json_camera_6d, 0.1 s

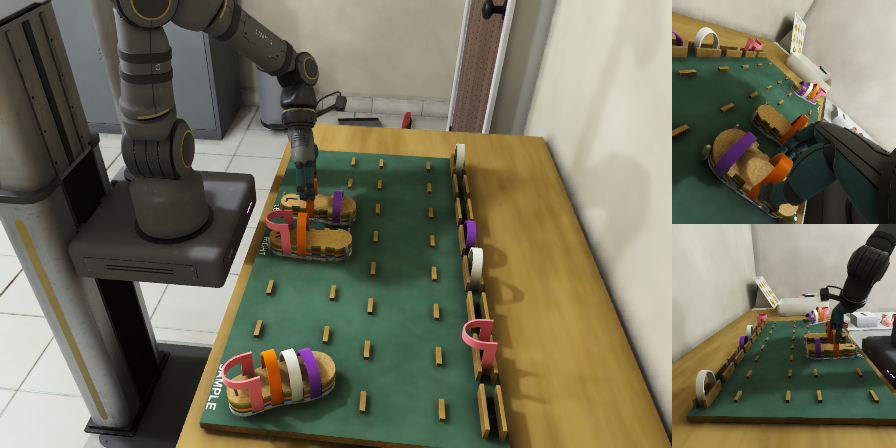R -47 -71 1028, 12 80 59, -10 60 -79, 44, tips 13 10 105, 17 66 106, 3 67 106. Base. Camera 650, 1 -79 -61
{"arm": {"position": [-0.047, -0.071, 1.028], "rotation": [0.988, -0.038, -0.151, -0.098, 0.604, -0.791], "gripper": 0.044, "thumb": [0.013, 0.010, 0.105], "index": [0.017, 0.066, 0.106], "middle": [0.003, 0.067, 0.106]}, "base": [0.000, 0.000, 0.000]}

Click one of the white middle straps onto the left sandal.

{"arm": {"position": [-0.047, -0.071, 1.028], "rotation": [0.988, -0.038, -0.151, -0.098, 0.604, -0.791], "gripper": 0.059, "thumb": [0.013, 0.004, 0.105], "index": [0.017, 0.075, 0.106], "middle": [0.003, 0.076, 0.106]}, "base": [0.000, 0.000, 0.000]}
